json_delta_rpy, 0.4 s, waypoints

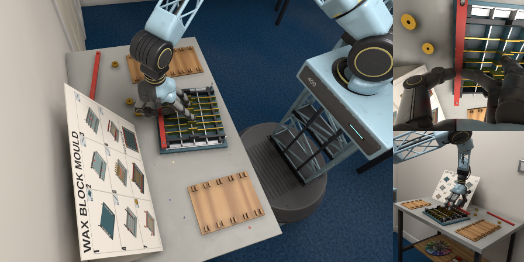R 634 -225 855, -7 3 -100, -95 31 7, 8, tips 0 -17 158, 30 99 174, 0 15 161, -30 105 172. Camera 836 243 1610, -32 -40 -86, -88 46 11

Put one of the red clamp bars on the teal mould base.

{"arm": {"position": {"x": 0.1, "y": -0.3, "z": 0.7}, "rotation": {"roll": 0.0, "pitch": 0.0, "yaw": 0.5}, "grip": 0.09, "thumb": {"thumb_x": 0.0, "thumb_y": -3.3, "thumb_z": -0.2}, "index": {"index_x": 0.0, "index_y": 7.0, "index_z": -4.0}, "middle": {"middle_x": 0.0, "middle_y": 3.4, "middle_z": -0.2}, "ring": {"ring_x": 0.0, "ring_y": 5.9, "ring_z": -4.0}}}
